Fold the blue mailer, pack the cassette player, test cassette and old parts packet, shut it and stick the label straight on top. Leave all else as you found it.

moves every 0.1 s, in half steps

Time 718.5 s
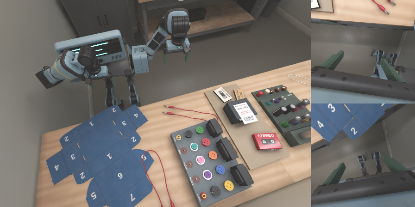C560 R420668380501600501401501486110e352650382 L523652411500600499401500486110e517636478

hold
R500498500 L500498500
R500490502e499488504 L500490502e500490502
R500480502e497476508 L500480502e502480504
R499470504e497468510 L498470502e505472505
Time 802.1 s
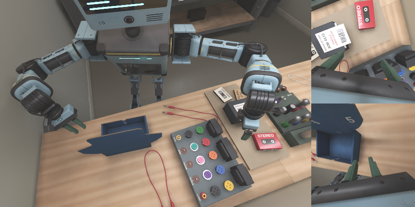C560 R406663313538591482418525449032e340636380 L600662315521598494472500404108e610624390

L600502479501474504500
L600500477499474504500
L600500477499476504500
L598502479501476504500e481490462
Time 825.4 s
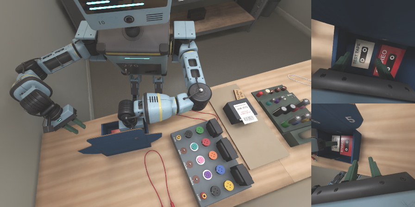C560 R406664313538591482418525449032e340636380 L468685314503599484402500480074e542633339

L521414509e519454504
L545444518e545472508
L570470529500502500500e573484515
L590490539500504500500
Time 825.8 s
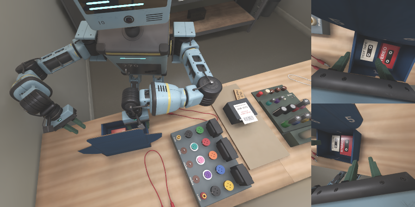C560 R406664313538591482418525449032e340636380 L475672317503599484402500480074e551626341

L596498544502506500500
L599502546
L599500546502504500500
L601500545500504500500
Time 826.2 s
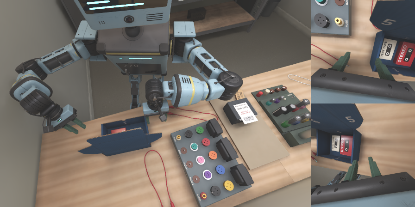C560 R406664313538591482418525449032e340636380 L499671328502599484401499484074e574628349

L600502543500504500500e595504564
L600502541502506498500e592498573
L602500539502506498500
L602500537502504500500
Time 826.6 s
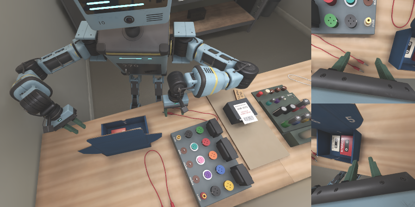C560 R406664313538591482418525449032e340636380 L519671336502599484401500487074e595628366

L602500537502504500500
L602500537500504500500
L602500537500504500500
L602500539502504498500
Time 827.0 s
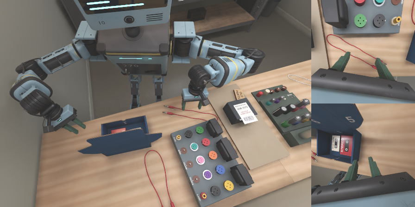C560 R406664313538591482418525449032e340636380 L545671346501599484400499491074e611631391

L600500541502504498500
L598500544500504500500
L599500546500504500500
L599500548500504498500e502510627
